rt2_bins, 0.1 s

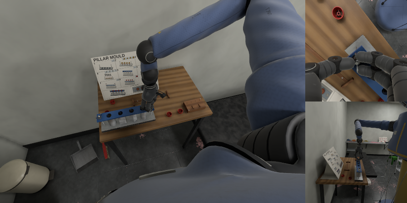R 552 -197 121, 2 -2 -100, -61 79 -2, 3, tips 0 -14 159, 15 9 159, -15 13 161. Head -22 53. Camera 125 -34 784, 55 -22 -81, -38 -92 0

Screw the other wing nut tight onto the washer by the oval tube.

0 128 128 128 128 128 126 255 128 128 128 128 128 128 128 128 128 128 128
